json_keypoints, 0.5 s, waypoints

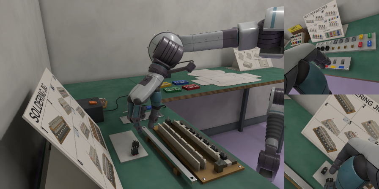R 769 -509 884, 4 2 -100, 93 -38 3, 11, tips 22 36 153, 23 80 155, 9 54 93. L 718 -22 1033, 0 0 -100, -100 0 0, 119, tips 22 14 152, 30 -130 154, 6 -130 154. Camera 1232 -228 1174, -80 -50 -32, -52 85 -3
{"right": {"points": [765.0, -511.3, 1004.4, 755.1, -503.2, 884.0, 783.7, -515.0, 884.9], "thumb": [21.6, 36.0, 153.4], "index": [23.2, 80.3, 154.9], "middle": [8.9, 54.4, 92.6]}, "left": {"points": [718.3, -22.6, 1153.3, 648.8, -22.5, 1033.3, 787.8, -22.5, 1033.3], "thumb": [21.5, 13.5, 151.9], "index": [29.9, -129.7, 153.6], "middle": [5.8, -130.2, 154.5]}}

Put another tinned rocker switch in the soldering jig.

{"right": {"points": [797.1, -529.8, 990.6, 785.5, -521.0, 870.5, 810.6, -539.3, 870.7], "thumb": [21.6, 36.2, 153.4], "index": [22.7, 79.9, 154.6], "middle": [8.9, 54.4, 92.7]}, "left": {"points": [718.2, -22.7, 1153.3, 648.6, -22.6, 1033.3, 787.6, -22.5, 1033.3]}}
